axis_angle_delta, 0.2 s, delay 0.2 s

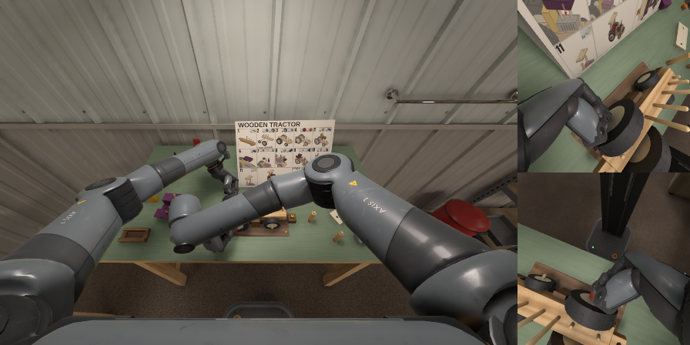R 374 100 910, 58 -36 -73, -78 -1 -62, 0, tips 35 47 86, 23 36 119, 6 44 75, -13 40 67. L 527 101 883, -83 -24 -50, -55 41 73, 0, tips 25 -42 81, 23 -46 123, 6 -44 75, -13 -40 67. Base. Head 0 50. Camera 127 0 1527, 64 0 -77, 0 -100 0

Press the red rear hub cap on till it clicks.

right position: 0.2 0.0 -1.8; thumb: -0.9 -0.5 -0.5; index: 0.1 0.9 0.4; middle: 0.0 0.0 0.0; ring: 0.0 0.0 -0.1
left position: -0.9 0.0 0.0; thumb: 0.0 -0.1 -0.2; index: 0.0 -0.2 0.1; middle: 0.0 0.0 0.0; ring: 0.0 0.0 0.0
base: 0.0 0.0 0.0
head: 0.0 0.1
